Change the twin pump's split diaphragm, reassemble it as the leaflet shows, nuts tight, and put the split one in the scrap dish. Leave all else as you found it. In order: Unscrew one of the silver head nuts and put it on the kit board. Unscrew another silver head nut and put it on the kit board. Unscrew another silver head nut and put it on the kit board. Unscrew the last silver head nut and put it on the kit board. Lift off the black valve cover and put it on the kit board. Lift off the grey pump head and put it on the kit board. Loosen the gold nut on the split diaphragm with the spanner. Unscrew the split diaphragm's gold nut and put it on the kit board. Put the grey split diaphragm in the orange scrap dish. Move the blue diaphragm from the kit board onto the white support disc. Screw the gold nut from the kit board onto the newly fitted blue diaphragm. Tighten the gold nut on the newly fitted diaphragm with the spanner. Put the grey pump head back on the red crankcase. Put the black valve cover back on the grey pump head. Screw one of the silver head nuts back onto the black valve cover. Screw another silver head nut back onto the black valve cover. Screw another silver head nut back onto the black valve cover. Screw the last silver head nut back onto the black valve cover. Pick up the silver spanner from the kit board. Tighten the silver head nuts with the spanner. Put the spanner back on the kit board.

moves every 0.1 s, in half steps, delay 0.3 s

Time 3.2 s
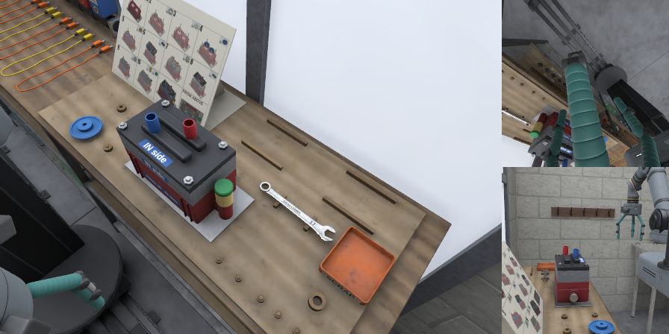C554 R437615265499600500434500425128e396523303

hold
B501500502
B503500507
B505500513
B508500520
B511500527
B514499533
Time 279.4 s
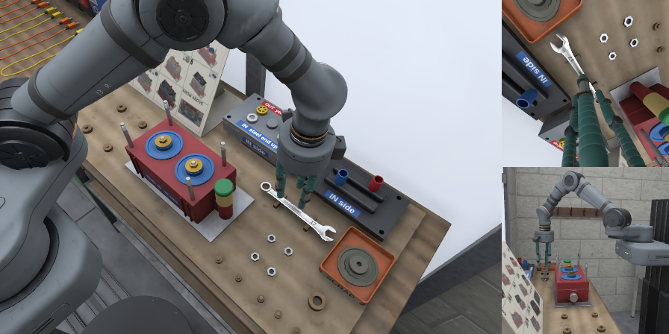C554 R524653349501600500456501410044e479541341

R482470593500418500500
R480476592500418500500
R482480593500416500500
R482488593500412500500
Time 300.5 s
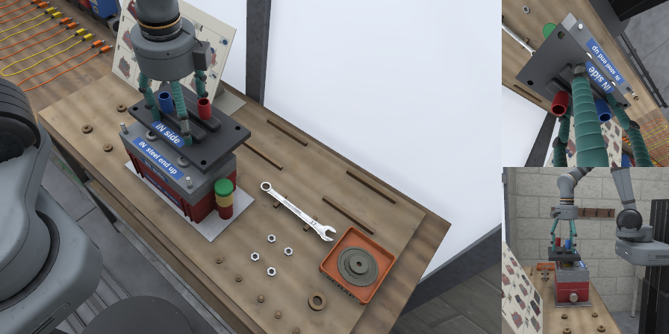C554 R463620367500600500434500425095e421514340

R491508495
R498510499
R500508500
R500506500
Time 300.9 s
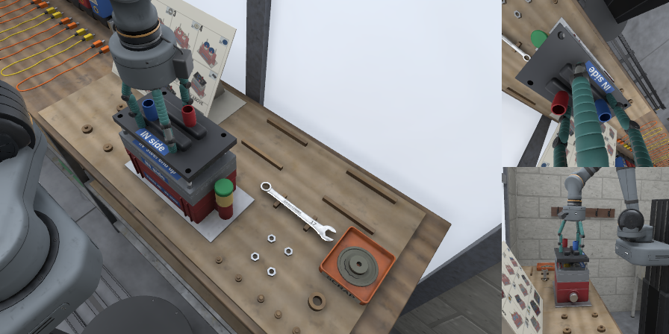C554 R457621363501600500434500425095e415513337

R498504499
R500502500
hold
hold
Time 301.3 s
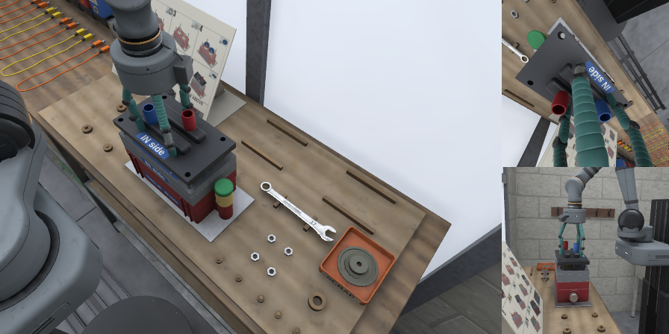C554 R457623363500600500434500425095e417513338

hold
R498506499
R498516499
R500518500
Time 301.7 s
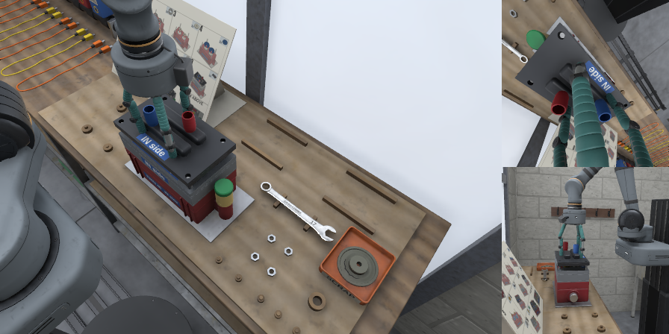C554 R457624363500600500434500425095e417513339

R500514500
R500510500
R500506500
R500502500
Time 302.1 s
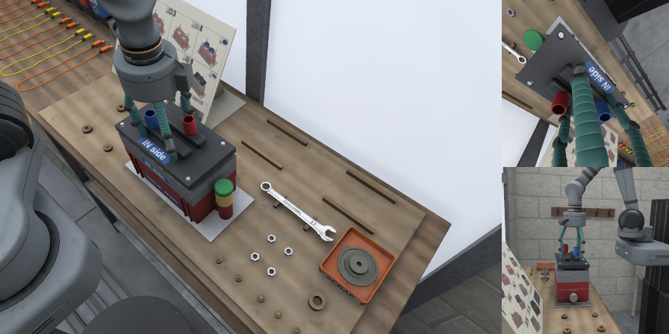C554 R457627363500600499434500425095e419514340

hold
hold
R500502500500500500520
R500498500
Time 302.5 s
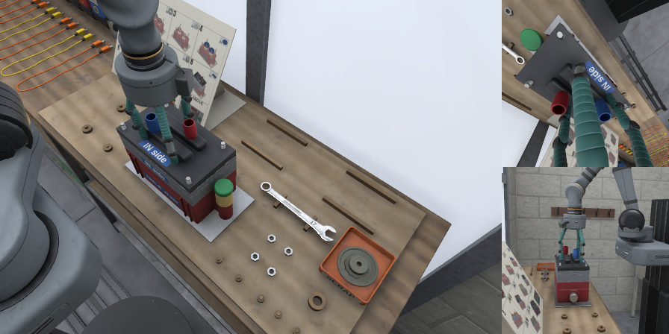C554 R457629363500600500434500425095e420514341

hold
hold
hold
hold
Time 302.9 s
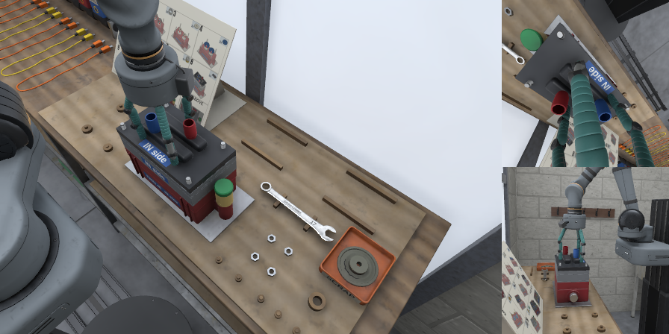C554 R457629363500600500434500425105e420514341

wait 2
R500480500
R501458498500498500493
R508438491500488500500
R517428480500474500480
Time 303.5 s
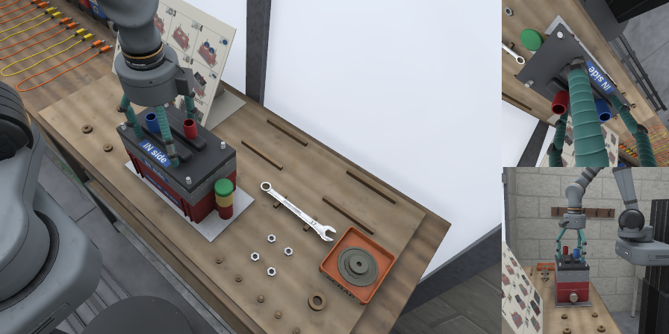C554 R457629363500600500434500425115e420514340

R535440464499462502500
R552458450499454502479
R564482439499450502500
R568502432497450500483e543502503
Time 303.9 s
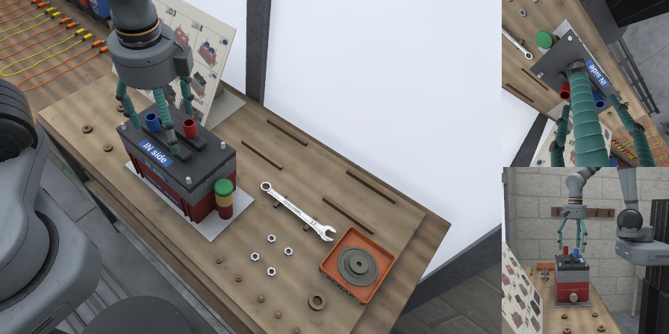C554 R459616361501600500442501419103e414512335

R569518430497452500500
R566530431498454499481
R569544430498454499500
R567552433498456499486
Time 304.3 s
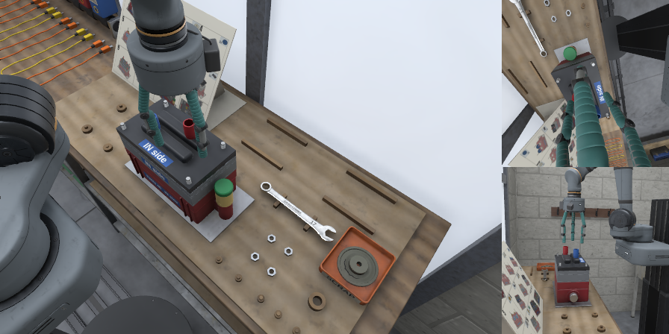C554 R472611348500600500475500403079e420512333

R561560439498458499500
R555566444498460499484
R551574449498462499500
R547580453500464497489
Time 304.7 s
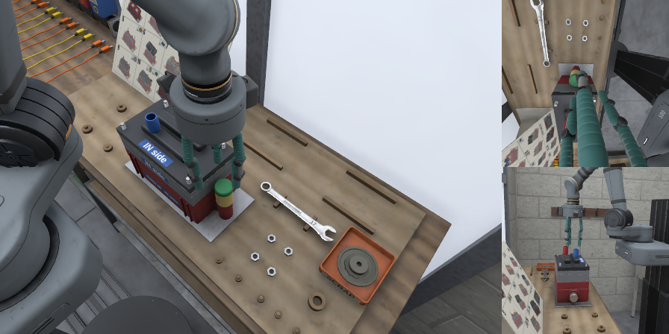C554 R486621333500600500510500401057e437514331

R540588461500464497500
R531592471498466499492
R522588482498476499500
R513580488500484497500
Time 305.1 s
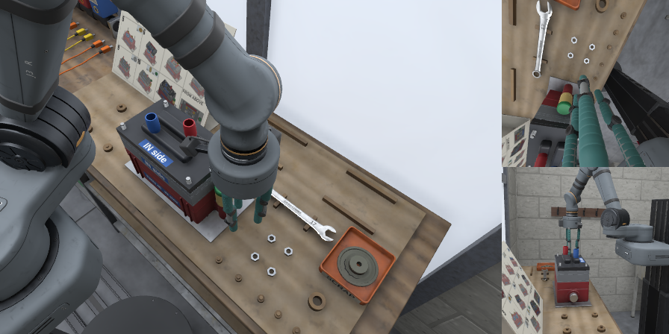C554 R497637321499600500538500408037e458520326

R507562495
R503540500
R500518503
R499506502
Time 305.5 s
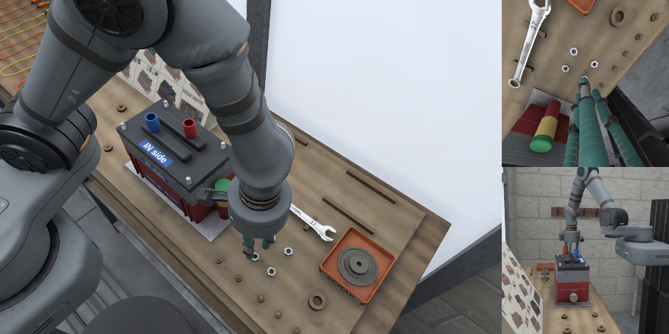C554 R502656316499600500556501417029e475530321

hold
hold
hold
hold
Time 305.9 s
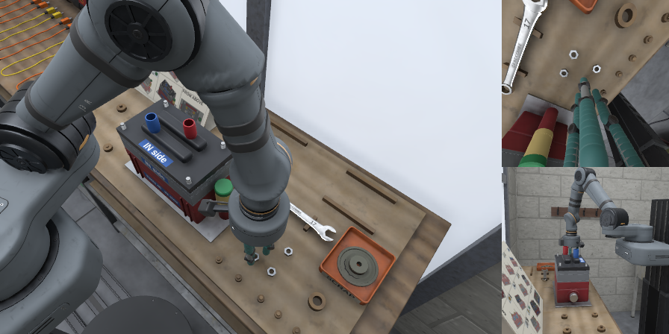C554 R503662316500600500556500417029e478534320

hold
R502516501500506500500
R502532501500510500500
R502534501500508500500
R503528500
R500516500
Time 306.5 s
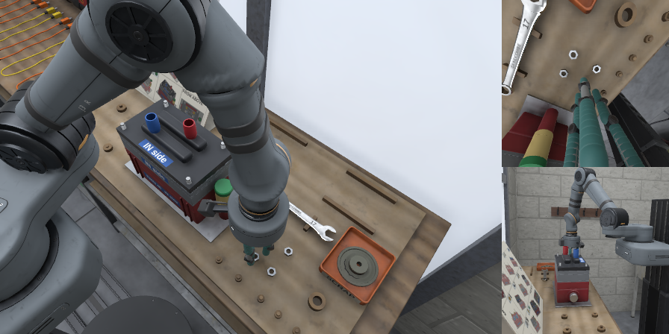C554 R503663316500600500555500416029e479535321

R500504500500502500500
R500500500
hold
R500500500500500500471
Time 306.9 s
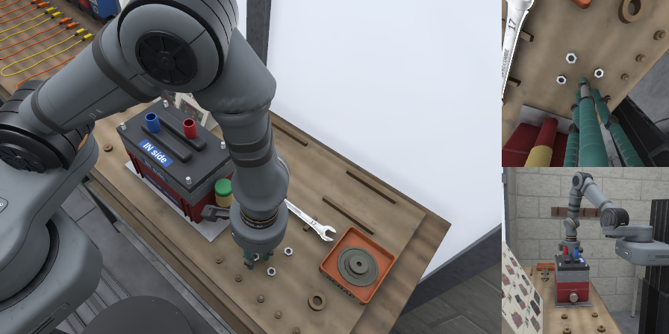C554 R503669316500600500552500414029e483540320

hold
R500500500
hold
hold
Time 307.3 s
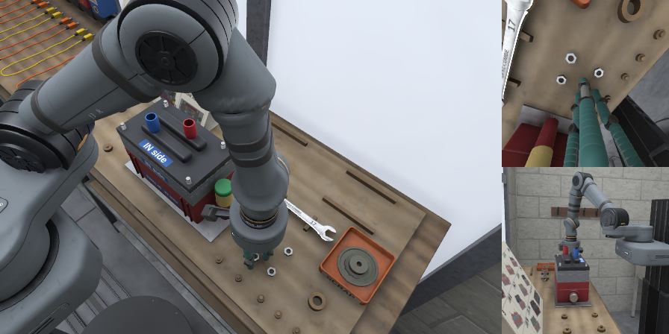C554 R503669316500600500551500414027e483540320

hold
hold
hold
hold
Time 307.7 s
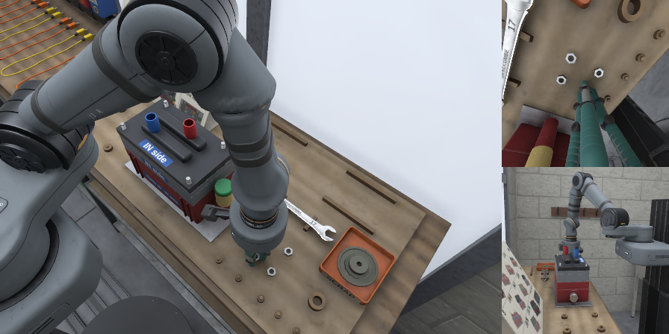C554 R503669316500600500551500414016e483540320

hold
R500480500
R500458500500498500500
R496432502500494500500e452454509
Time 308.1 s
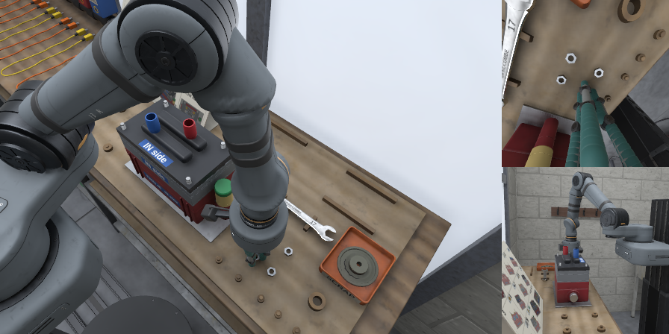C554 R503669316500600500551500414016e483540320

R492414506500484500500
R480406514499460502500
R469408523499438502500
R458414532499426502500
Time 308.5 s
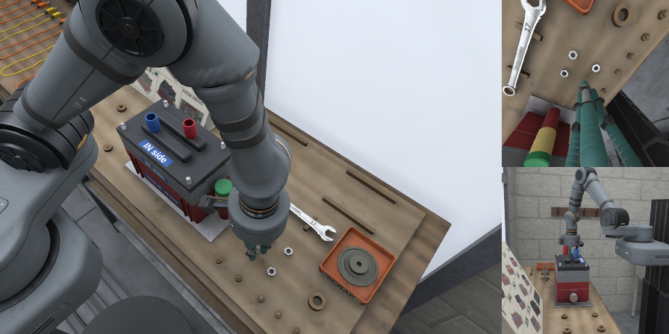C554 R503658317501600500554500416015e476533321

R449420540500422503500
R441428546500422503500
R435436549499420502500
R431442551499420502500
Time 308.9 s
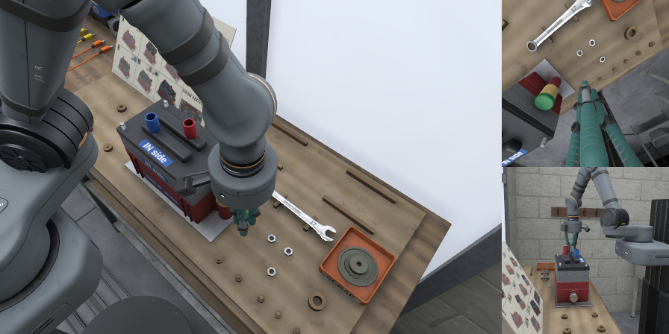C554 R495638322501600500586499450015e459520326

R427448556499422504500
R426454557499422504500
R424458559500420503500e410498508
R423462560500420503500e414500507
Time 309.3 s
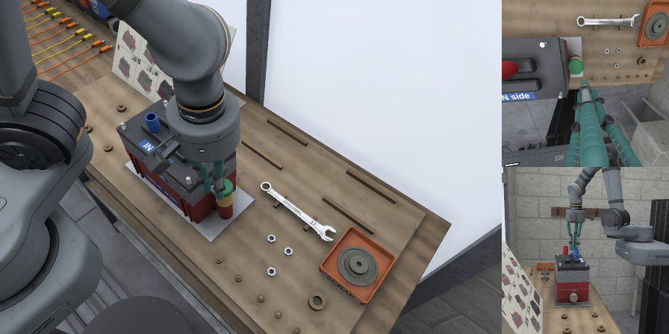C554 R481624333502600500600498506015e437513330

R419466562499418502500e422500498
R419472562500418500500e432498493
R422476562500418503500e443498489
R420480563500414503500
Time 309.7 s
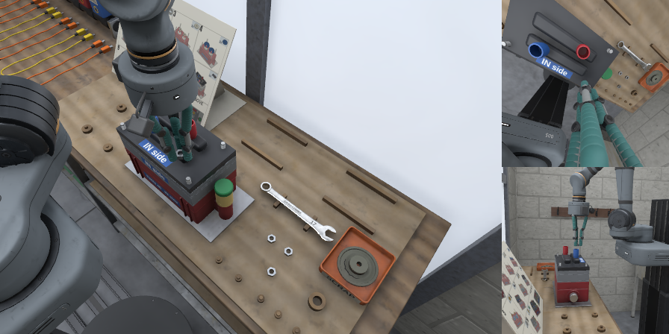C554 R465614346501600500578500562015e417512332

R420488563500408500500
R422498562502402501500
R427506556500402503500
R449512540502424501500
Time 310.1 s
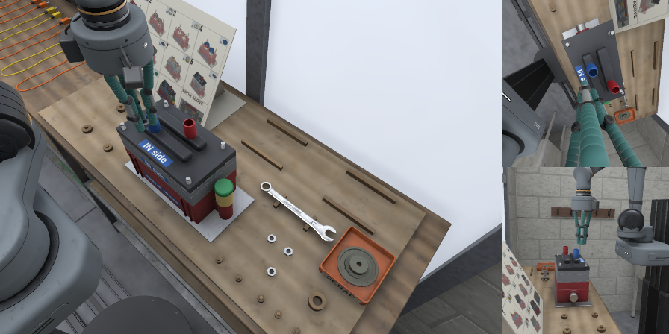C554 R447609360501600499524501597015e403512330

R469516526502444501500
R478516518502454501500e520500496
R484520512502468501500e528500493
R492526506502486501500
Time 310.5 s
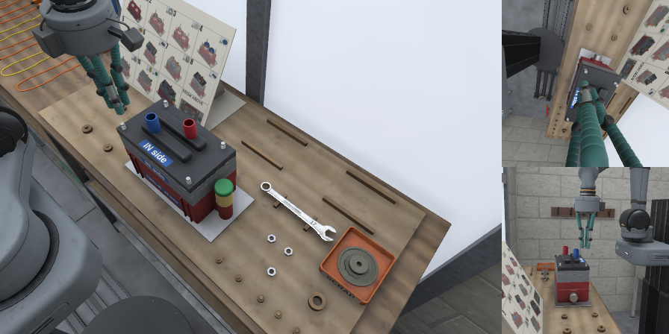C554 R434611371501600499461501592015e400512328

R497522503502496501500
R499512502
hold
hold
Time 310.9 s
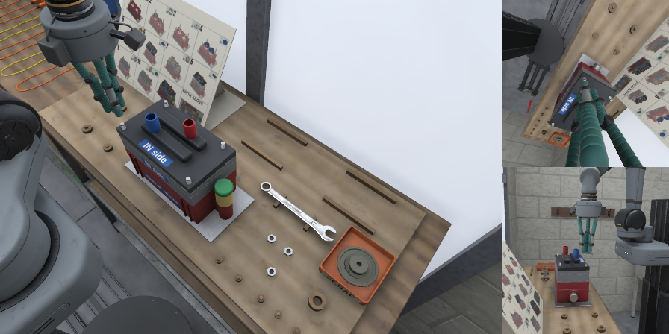C554 R431616373500600499443501582015e404512329

hold
hold
hold
hold
R500514500
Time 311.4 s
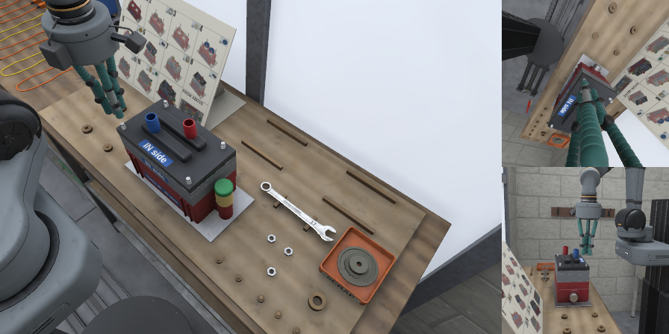C554 R431617373500600500443500582015e404512329

R498526499
R498530499
R500528500
R500522500
R500518500
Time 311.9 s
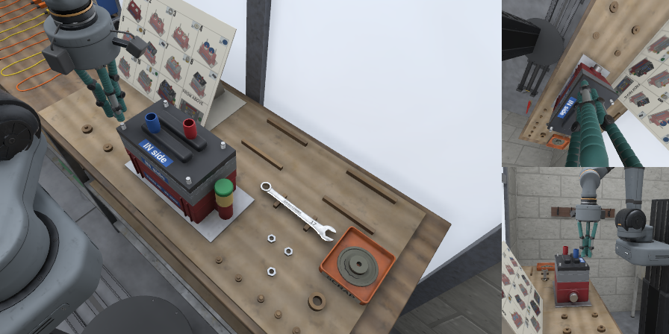C554 R431620373500600500443500582015e405512331

R498514499
R500510500
hold
R500502500
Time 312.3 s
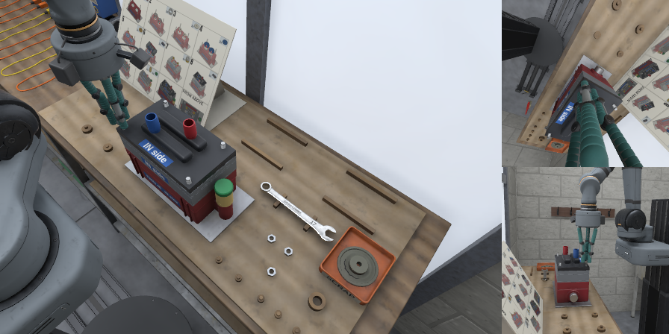C554 R431625373500600500443500582015e407512335

hold
hold
R500502500
R500506500
R500506500
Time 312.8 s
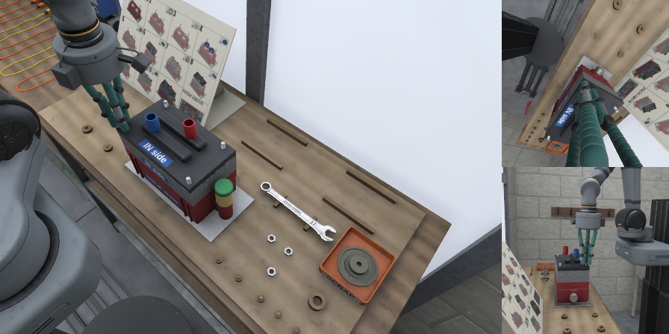C554 R430626373500600500443500582015e408512335

R500504500500502500500
R500504500500508500500
R500504500500518500500
R500504500500534500500
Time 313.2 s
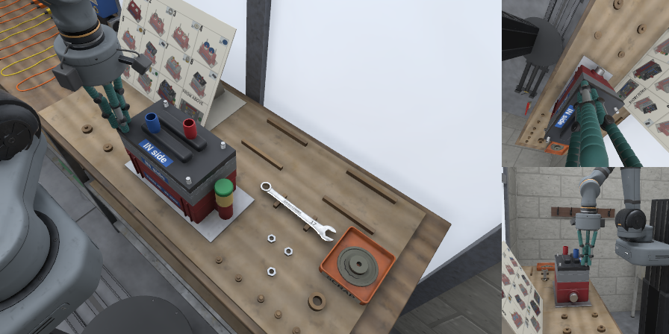C554 R430627373500600500443500582015e408512336

R500504500500552500500
R500504500502578501500e485504511
R500504500502598501506e477506514
R500504500500608500500
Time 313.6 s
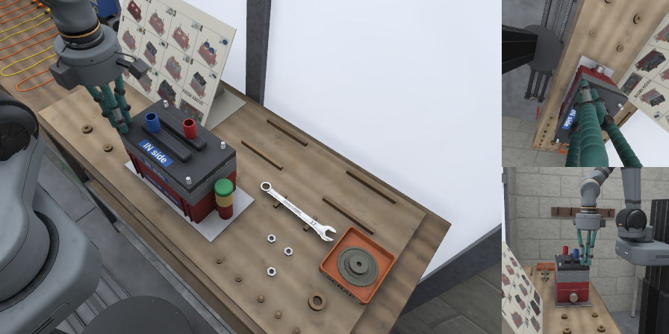C554 R430627373500600500461500592015e408512336

R500504500500610500500
R500504500500612503500
R500504500500612503500
R500504500500612500500
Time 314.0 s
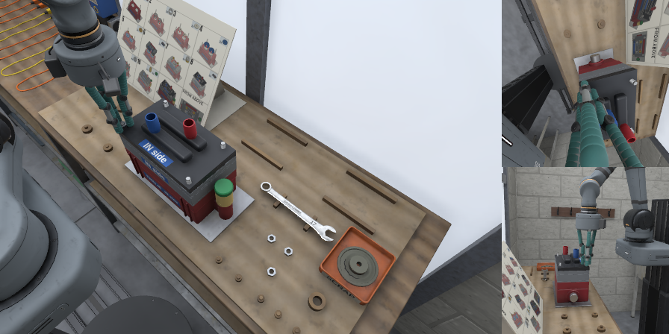C554 R430627373500600500532500595016e404513338

R500504500500612500500
R500504500500612500500
R500504500502612501500
R500504500502612501500
